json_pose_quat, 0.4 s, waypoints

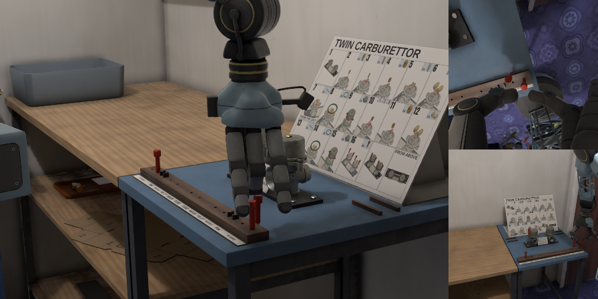R 555 -76 884, 0 1 -100, -51 -86 -1, 17, tips 0 -21 158, 30 125 157, 0 19 160, -30 122 159. Base. Camera -172 -953 1232, 59 77 -24, 79 -62 -3
{"arm": {"position": [0.555, -0.076, 0.884], "rotation": [0.004, -0.964, 0.267, -0.001], "gripper": 0.017, "thumb": [0.000, -0.021, 0.158], "index": [0.030, 0.125, 0.157], "middle": [0.000, 0.019, 0.160], "ring": [-0.030, 0.122, 0.159]}, "base": [0.000, 0.000, 0.000]}

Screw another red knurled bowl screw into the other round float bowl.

{"arm": {"position": [0.554, -0.078, 0.863], "rotation": [0.002, -0.964, 0.267, 0.000], "index": [0.030, 0.124, 0.158], "ring": [-0.030, 0.125, 0.157]}}
